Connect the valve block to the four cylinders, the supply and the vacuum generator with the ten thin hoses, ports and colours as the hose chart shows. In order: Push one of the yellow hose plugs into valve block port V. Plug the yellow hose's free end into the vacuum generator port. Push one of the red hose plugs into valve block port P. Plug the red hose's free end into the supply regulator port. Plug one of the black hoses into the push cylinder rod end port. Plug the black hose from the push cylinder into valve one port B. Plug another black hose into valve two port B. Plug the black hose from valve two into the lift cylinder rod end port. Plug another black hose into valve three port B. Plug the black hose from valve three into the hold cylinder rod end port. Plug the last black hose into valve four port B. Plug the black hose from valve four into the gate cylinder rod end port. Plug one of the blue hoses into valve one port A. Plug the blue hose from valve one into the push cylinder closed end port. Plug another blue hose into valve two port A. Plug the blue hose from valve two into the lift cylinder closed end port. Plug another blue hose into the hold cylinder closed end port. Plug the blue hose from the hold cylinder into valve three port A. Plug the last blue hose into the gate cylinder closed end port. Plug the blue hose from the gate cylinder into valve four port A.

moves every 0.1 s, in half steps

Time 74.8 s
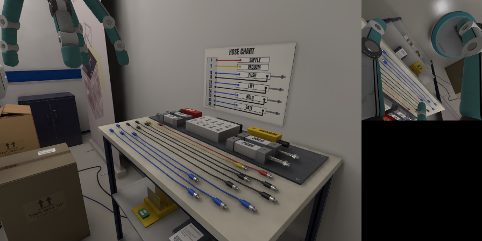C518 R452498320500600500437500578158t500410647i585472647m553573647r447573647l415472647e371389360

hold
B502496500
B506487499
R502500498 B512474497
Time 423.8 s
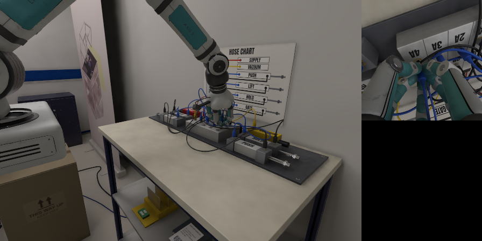C518 R539558430520592533549461578006t500486643i511498645m505508645r495509645l489498645e453440373

R507442505484500510500
R514450504487502506500
R516464504
R510480501
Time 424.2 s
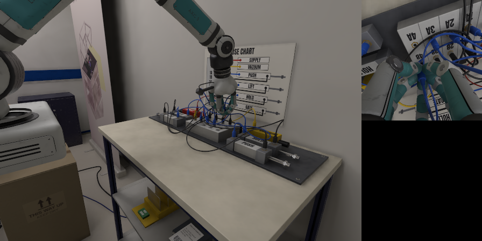C518 R542548432516595525551470580006t500486643i511498645m505508645r495509645l489498645e452440374

hold
hold
R498498500
R496502497
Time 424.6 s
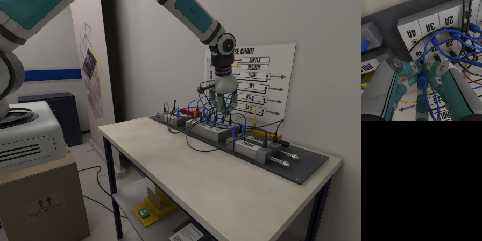C518 R542547432516595525551470580006t500486643i511498645m505508645r495509645l489498645e452440374

R490516488
R482532481502500498500
R478542481
R482542483500500498500
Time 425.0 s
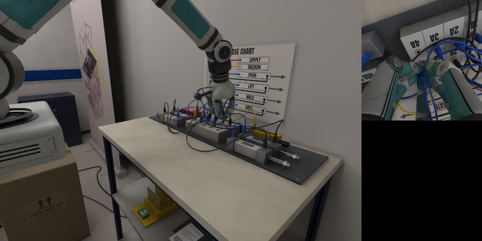C518 R539554429517595526551469580006t500486643i511498645m505508645r495509645l489498645e452439373

R490536488
R497528495
R501514504
R503502510
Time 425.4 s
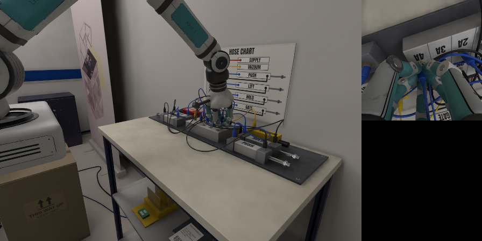C518 R538560429518595526551469580006t500486643i511498645m505508645r495509645l489498645e454441374

R503498510
R503498510
R504498513
R504498513
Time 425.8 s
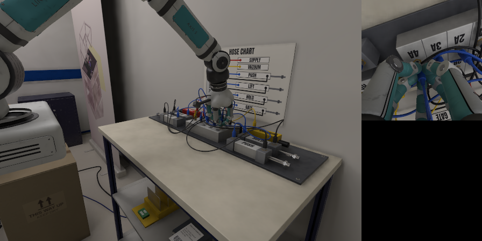C518 R539560431517595526551469580006t500486643i511498645m505508645r495509645l489498645e454442376

R504498513
R503498510
R500498500
R496498487
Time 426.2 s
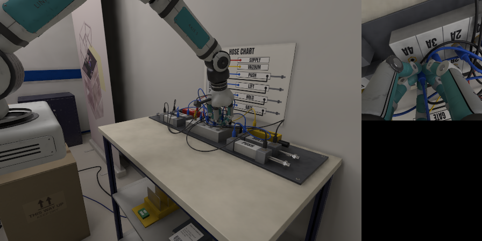C518 R540560433517595526551469580006t500486643i511498645m505508645r494508645l489498645e455443377

R493498481
R492496483
hold
R499498496
